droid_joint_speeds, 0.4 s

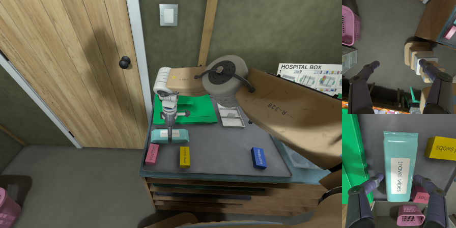R joints 90 -5 -131 42 -60 31 -17, 484 -145 44, -6 2 -100, -95 30 6, 71, tips 0 -44 146, 0 44 147. L joints 154 32 -139 95 -82 49 -136, 368 351 384, 0 0 -100, 0 -100 0, 91, tips 0 54 146, 0 -53 147. Torso joints 529. Base. Head -18 46. Camera 97 -23 599, 66 -22 -72, -31 -95 0

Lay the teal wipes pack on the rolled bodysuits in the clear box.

[-0.06, -0.02, -0.03, -0.06, 0.04, 0.00, 0.00, 0.43, 0.000, 0.000, 0.000, 0.000, 0.000, 0.000, 0.00, 0.00, 0.00, 0.00, 0.00, 0.00, 0.00, 0.27, 0.000, 0.000, 0.000, 0.000, 0.000, 0.000, 0.000, 0.000, 0.000, 0.000, 0.00, 0.00]
